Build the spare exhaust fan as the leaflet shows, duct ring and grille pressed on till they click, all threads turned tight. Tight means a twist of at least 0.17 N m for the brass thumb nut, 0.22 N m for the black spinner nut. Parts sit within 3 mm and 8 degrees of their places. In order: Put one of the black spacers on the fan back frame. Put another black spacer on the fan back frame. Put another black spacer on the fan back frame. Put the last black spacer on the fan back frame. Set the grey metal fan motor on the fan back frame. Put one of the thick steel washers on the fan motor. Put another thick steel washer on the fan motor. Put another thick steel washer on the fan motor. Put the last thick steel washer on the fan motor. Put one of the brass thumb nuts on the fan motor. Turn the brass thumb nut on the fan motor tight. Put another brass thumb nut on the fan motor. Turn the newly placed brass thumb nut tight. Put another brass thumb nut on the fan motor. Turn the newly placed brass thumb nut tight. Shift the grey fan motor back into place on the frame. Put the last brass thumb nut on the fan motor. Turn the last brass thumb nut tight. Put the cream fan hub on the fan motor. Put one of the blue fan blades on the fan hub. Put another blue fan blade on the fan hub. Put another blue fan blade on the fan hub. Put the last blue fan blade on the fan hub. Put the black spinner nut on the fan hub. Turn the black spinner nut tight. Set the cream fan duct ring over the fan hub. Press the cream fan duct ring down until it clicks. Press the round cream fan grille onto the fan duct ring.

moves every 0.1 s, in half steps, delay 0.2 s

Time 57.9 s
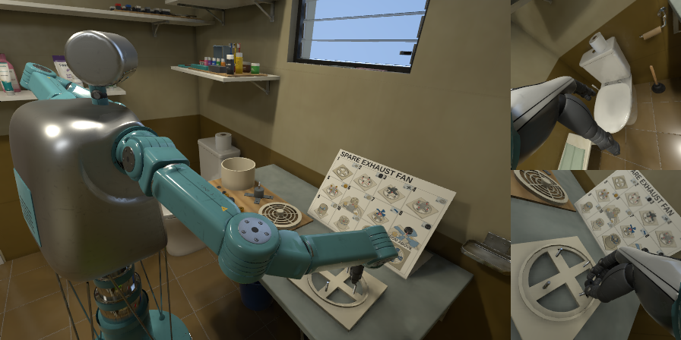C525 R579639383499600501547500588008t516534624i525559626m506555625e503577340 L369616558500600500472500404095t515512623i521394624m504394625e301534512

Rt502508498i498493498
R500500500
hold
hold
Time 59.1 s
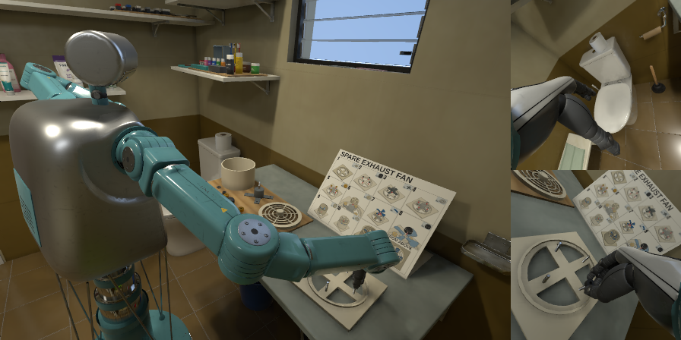C525 R579640381499600500549500587009t516533624i524559626m506555624e503578341 L369616558500600500472500404095t515512623i521394624m504394625e301534512

R500504500
R500502500
hold
hold
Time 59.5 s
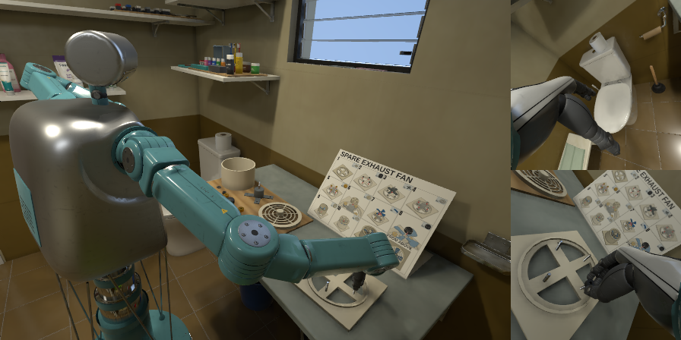C525 R579642381499600500549500587009t516533624i524559626m506555624e503579341 L369616558500600500472500404095t515512623i521394624m504394625e301534512

R500506500t501512496i498491496
R500514500t501513496i498490496m500498499
R500524500t501514496i498489496m500497499
R500532500
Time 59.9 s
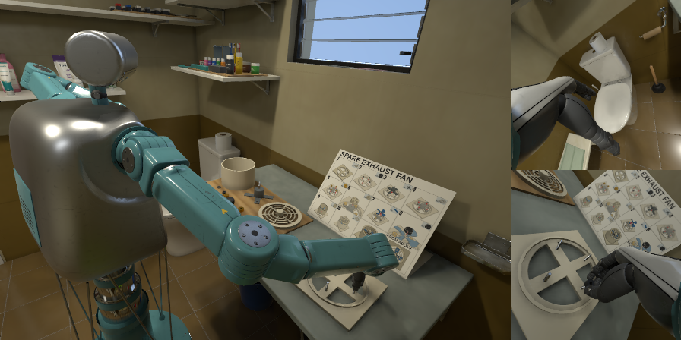C525 R579642381499600500549500587009t516534624i524559625m506556624e503579341 L369616558500600500472500404095t515512623i521394624m504394625e301534512

R500528500
R500518500t502510497i497492497
R500512500t501503499i499497499m500499500
Rt500499500i500501500m500501500
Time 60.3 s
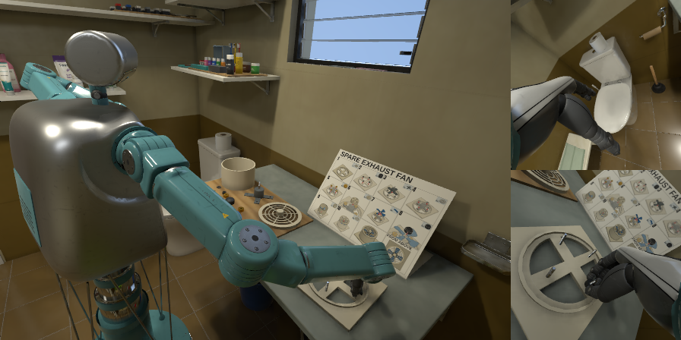C525 R579648381499600500549500587008t515534624i525559625m507555625e503583343 L369616558500600500472500404095t515512623i521394624m504394625e301534512

R500502500t500499500m500502500
R500500500t500499500i500502500m500503500
R500492500t500498500i500503500m500503500
R500478500t500495500i500506500m500507500
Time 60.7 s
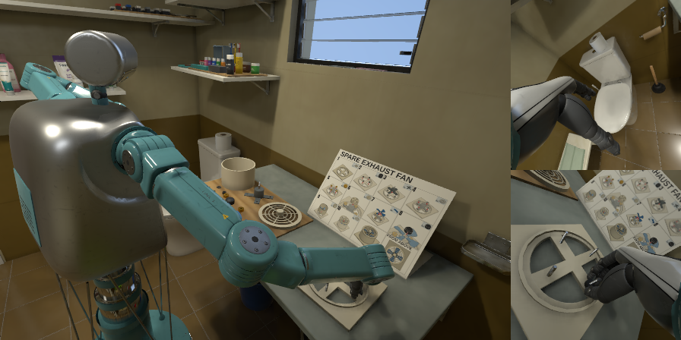C525 R579649381499600500549500587011t515532624i525560626m507557625e503584344 L369616558500600500472500404095t515512623i521394624m504394625e301534512

R500456500m500507500
R500438500t500498500i499503500
R500420500
R500412500500500500500
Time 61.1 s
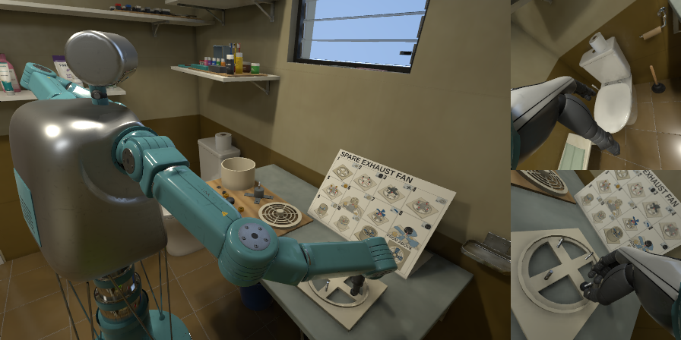C525 R579643381500600500549500587022t515528624i525566626m507564625e503581342 L369616558500600500472500404095t515512623i521394624m504394625e301534512

R500416500
R498428499i500499500e495474488
R500448500
R500468500500500500500
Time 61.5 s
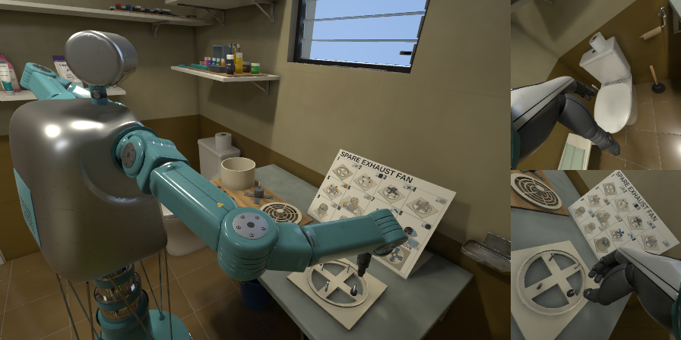C525 R579625381500600500549500587023t515528624i524566626m507565625e503573338 L369616558500600500472500404095t515512623i521394624m504394625e301534512

R500486500
hold
R500500500
hold
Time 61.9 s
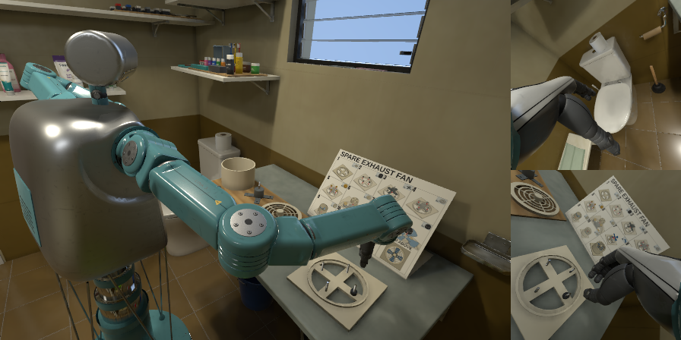C525 R579619381500600500549500587022t515528624i524565626m507565625e503571337 L369616558500600500472500404095t515512623i521394624m504394625e301534512

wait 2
Re497518503
Re499534510
Re499538512
Re500536515
Re500538516
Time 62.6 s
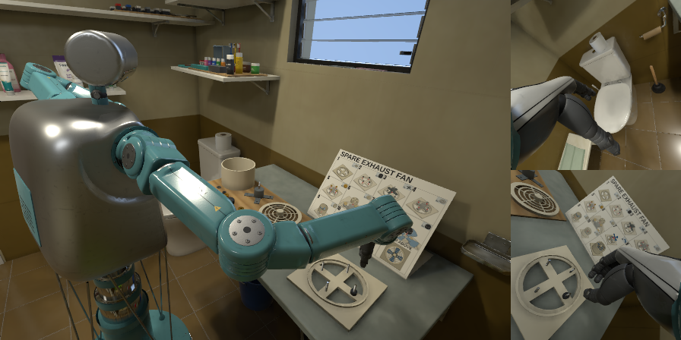C525 R579619381500600500549500587022t515528624i524565626m507565625e502574338 L369616558500600500472500404095t515512623i521394624m504394625e301534512

Re502532517
hold
hold
hold
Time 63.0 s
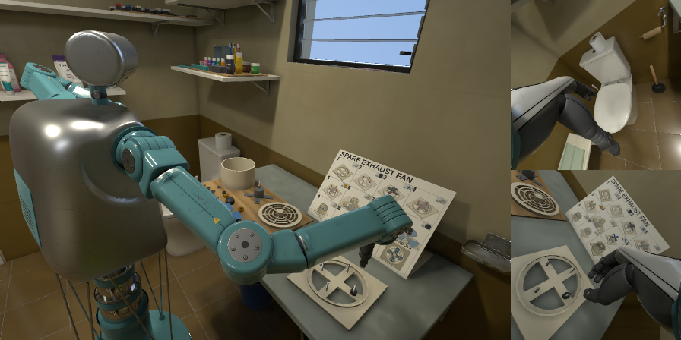C525 R579619381500600500549500587022t515528624i524565626m507565625e502582341 L369616558500600500472500404095t515512623i521394624m504394625e301534512

R490498514500504500500t500499500i500502500m500502501
R479498532500508500500
R460498558500516500500m500501500
R443494580500522500500
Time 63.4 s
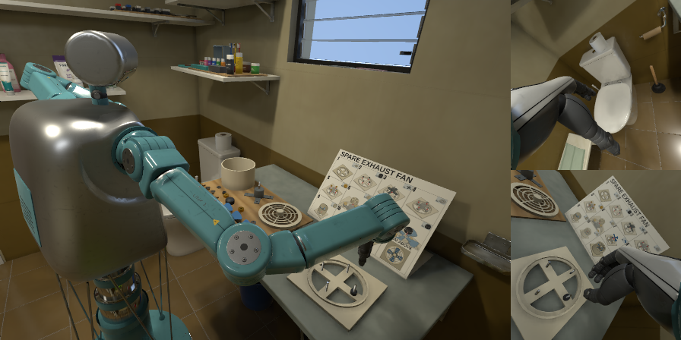C525 R578619383500600500551500586024t515528624i524566626m507566625e502583341 L369616558500600500472500404095t515512623i521394624m504394625e301534512

R431494595500526500500
R427496603502528501500
R425498604502530501500
R423496604502530501500
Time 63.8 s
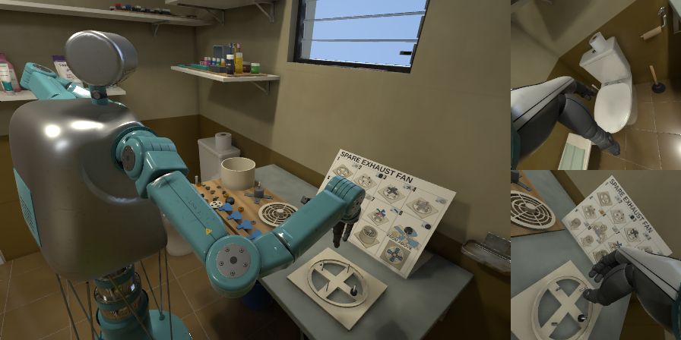C525 R566618400500600499564500577025t515527624i524567626m507567625e497588339 L369616558500600500472500404095t515512623i521394624m504394625e301534512

R419496603502530501500e524498525
R417498602501530502500e535498540
R418500598501530502500e540512560
R418502596502530501500e535538586
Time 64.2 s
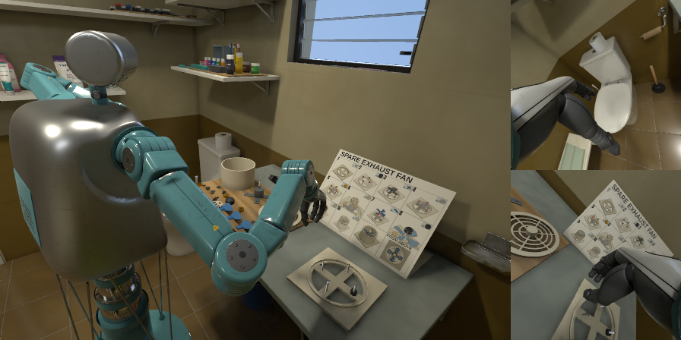C525 R549618421500600499579500561025t515527624i524567626m507567625e499589342 L369617558500600500472500404095t515512623i521394624m504394625e301534512

R416506598502528501500e525564614
R414504597502528501500e514568632
R419506588500526500500
R423506579500524500500e497538621
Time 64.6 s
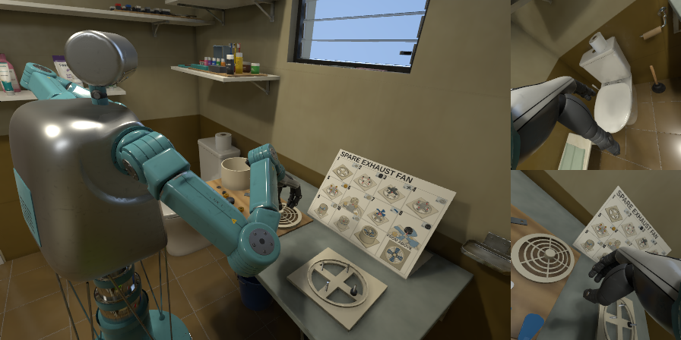C525 R532618441500600500590500543025t515527624i524567626m507567625e506596359 L369617558500600500472500404095t515512623i521394624m504394625e301534512

R429508572501520502500e523484593
R436510562501518502500e552428570
R445514552499518502500e557404567
R445516550499518502500e543406580
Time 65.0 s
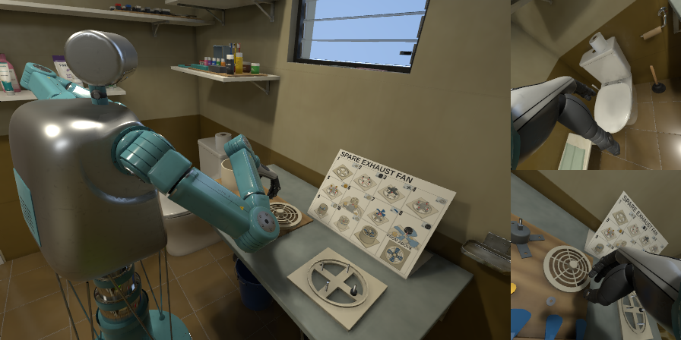C525 R515619458500600501596500527025t515527624i524567626m507567625e508602384 L369616558500600500472500404095t515512623i521394624m504394625e301534512

R432522562499522502500e523412610
R419526571499526502500e495422633
R411530578499528502500e468440643
R407534579499528502500e445466636
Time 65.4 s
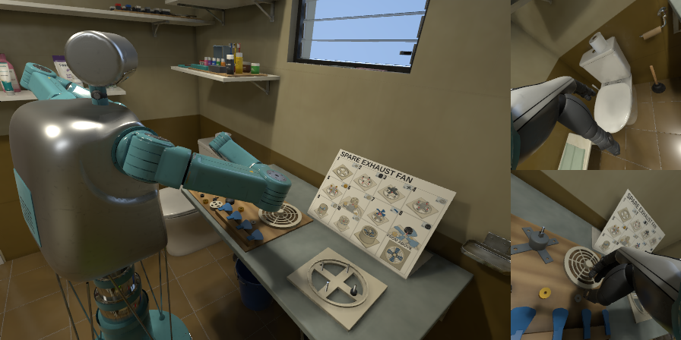C525 R502623470500600500599500512025t515527624i524567626m507567625e517583402 L369616558500600500472500404095t515512623i521394624m504394625e301534512

R407538579500528500500e427488625
R407540577502528501500e414498614
R409540571502526501500e408512596
R417538563502524501500e408524575
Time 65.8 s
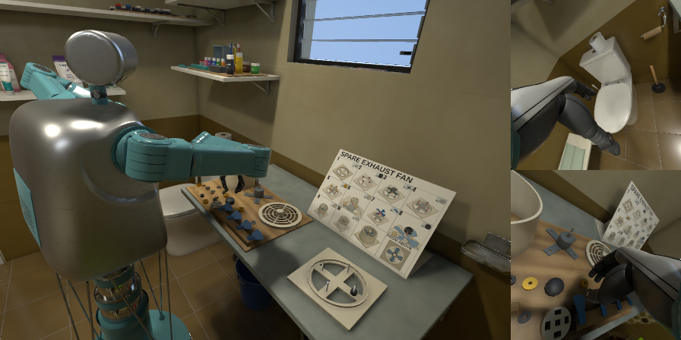C525 R483631487501600500600499491025t515527624i524567626m507567625e506575431 L369616558500600500472500404095t515512623i521394624m504394625e301534512

R438530546500516500500
R461518529502510501500
R482510514
hold
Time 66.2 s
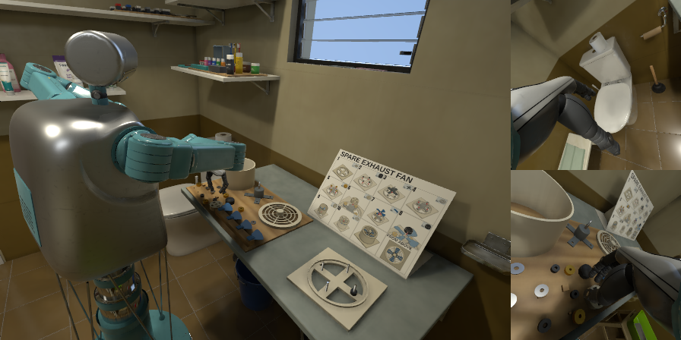C525 R467638498501600499597499477025t515527624i524567626m507567625e487578448 L369616558500600500472500404095t515512623i521394624m504394625e301534512

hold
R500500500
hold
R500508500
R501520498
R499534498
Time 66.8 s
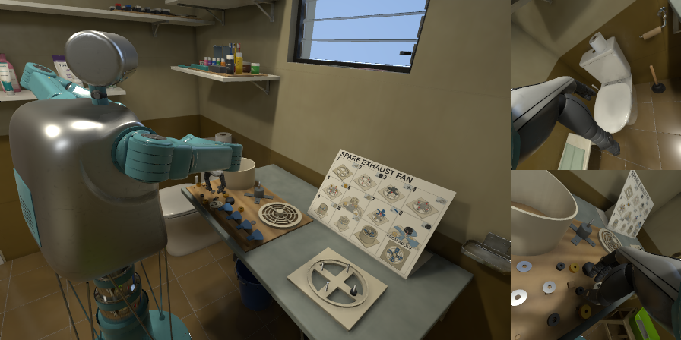C525 R466639499500600501597500475025t515527624i524567626m507567625e484580449 L369616558500600500472500404095t515512623i521394624m504394625e301534512

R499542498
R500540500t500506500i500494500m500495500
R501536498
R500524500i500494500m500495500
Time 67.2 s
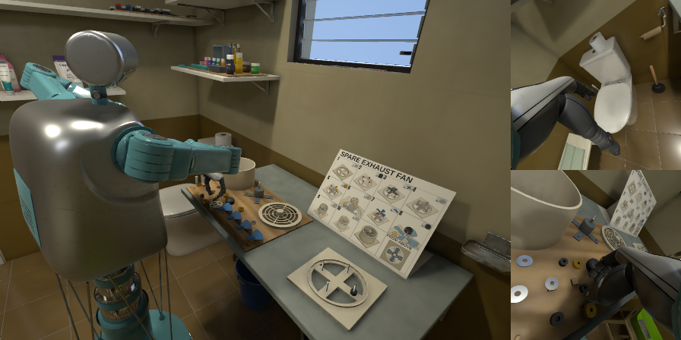C525 R466645499500600501597500475025t515527624i524567626m507567625e483583449 L369616558500600500472500404095t515512623i521394624m504394625e301534512

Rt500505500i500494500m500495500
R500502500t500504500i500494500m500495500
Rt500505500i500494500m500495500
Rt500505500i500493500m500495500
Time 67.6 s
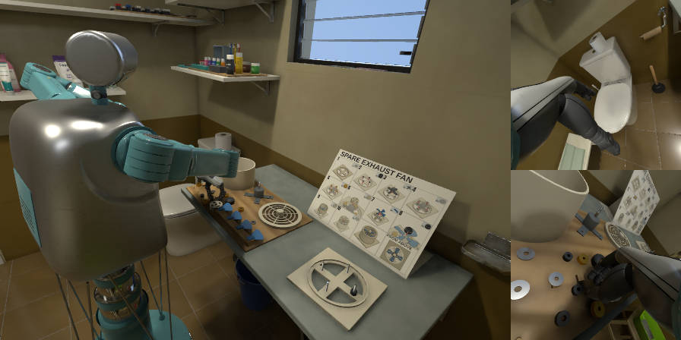C525 R466650499500600501597500475012t515533625i524560626m507561625e482585448 L369616558500600500472500404095t515512623i521394624m504394625e301534512

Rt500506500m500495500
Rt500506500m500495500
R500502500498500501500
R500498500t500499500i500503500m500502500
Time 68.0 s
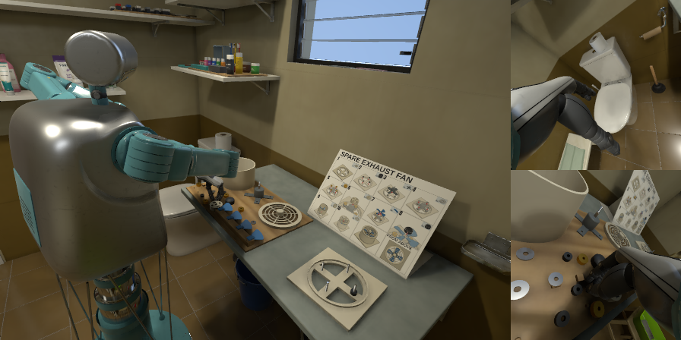C525 R466650499500600501597500475000t515538625i525553626m507554625e482585448 L369616558500600500472500404095t515512623i521394624m504394625e301534512

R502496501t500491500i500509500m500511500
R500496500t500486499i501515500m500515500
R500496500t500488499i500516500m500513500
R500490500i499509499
